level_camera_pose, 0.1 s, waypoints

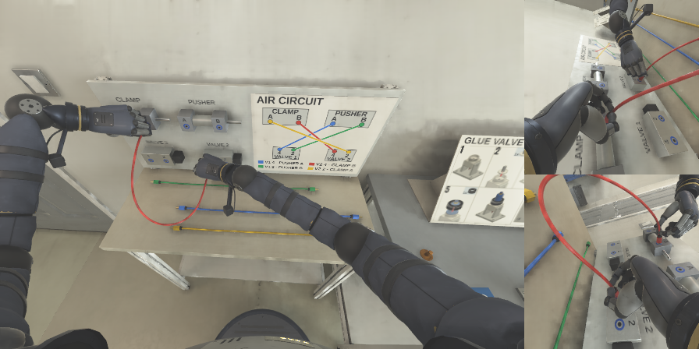R -191 550 470, -22 72 66, -94 -34 5, 0, tips 18 36 107, 19 54 109, 6 44 74, -10 40 66, -21 39 60. L -348 388 479, 14 76 64, -99 14 5, 0, tips 18 -36 107, 19 -53 109, 6 -44 74, -10 -40 66, -21 -39 60. Base. Camera 652, 0 77 64, 100 0 0
R452637367478572566406466505000t500500500i500500500m500500500r500500500l500500500 L413597370514576564401514505000t500500500i500500500m500500500r500500500l500500500 B500500500

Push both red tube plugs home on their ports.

R452638368478572566406466505000t503521486i504480484m500500497r500500498l500501498 L413597370514576563401513505001t503479485i505520483m500500497r500500498l500500497
